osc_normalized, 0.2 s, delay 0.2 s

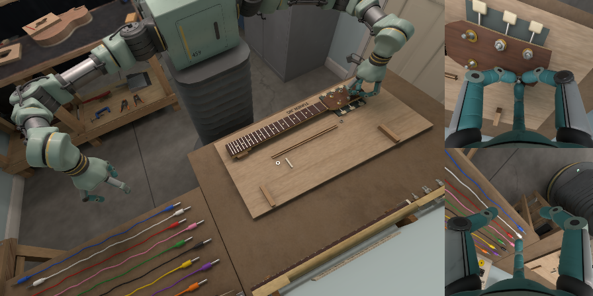R 420 -483 165, 0 0 -100, -36 93 0, 80, tips 0 -48 147, 42 24 147, -42 24 147. L 430 476 53, -4 -8 -100, -73 69 -3, 13, tips 0 15 133, 12 -7 133, -13 -7 132. Base. Camera 825 -177 739, -53 9 -84, 41 90 -16

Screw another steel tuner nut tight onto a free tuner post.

[0.000, 0.000, 0.000, 0.000, 0.000, 0.000, -0.12, 0.000, 0.000, 0.000, 0.000, 0.000, 0.000, 0.000, 0.000, 0.000, -0.002, -0.003, -0.001, 0.000, 0.000, 0.000, 1.00, 0.000, 0.000, -0.010, -0.003, 0.006, -0.012, 0.005, 0.002, -0.014, 0.000, 0.000, 0.000]
